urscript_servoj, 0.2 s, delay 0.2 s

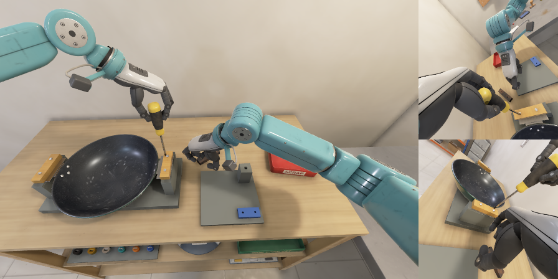R joints 62 24 -64 106 57 -71 9, 459 3 143, 0 0 -100, 48 88 0, 23, tips 16 21 106, 17 73 108, 6 44 74. L joints 105 42 -88 93 109 -63 -21, 514 118 297, 0 1 -100, -32 95 1, 23, tips 16 -26 125, 24 -64 126, 7 -63 126. Torso joints 320. Base. Head -3 46. Camera 144 -4 577, 70 -4 -72, -5 -100 0
servoj([1.0905, 0.4223, -1.1083, 1.8439, 0.9873, -1.2334, 0.1522]) # right
rq_move(194) # right
set_thumb([0.016, 0.021, 0.106]) # right
set_index([0.017, 0.073, 0.108]) # right
set_middle([0.006, 0.044, 0.074]) # right
servoj([1.8275, 0.7278, -1.5291, 1.6295, 1.8988, -1.0972, -0.3691]) # left
rq_move(195) # left
set_thumb([0.016, -0.026, 0.125]) # left
set_index([0.024, -0.064, 0.126]) # left
set_middle([0.007, -0.063, 0.126]) # left
set_torso([0.320])
set_base([0.000, 0.000, 0.0000])
set_head([-0.0513, 0.7982])

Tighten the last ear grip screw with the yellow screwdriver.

servoj([1.0896, 0.4232, -1.1086, 1.8441, 0.9866, -1.2326, 0.1520]) # right
set_index([0.017, 0.074, 0.108]) # right
servoj([2.0012, 0.7356, -1.7137, 1.9207, 1.3588, -1.0877, 0.8165]) # left
rq_move(235) # left
set_thumb([0.018, -0.047, 0.119]) # left
set_index([0.022, -0.052, 0.122]) # left
set_middle([0.006, -0.055, 0.122]) # left
set_base([0.000, 0.000, -0.0001])
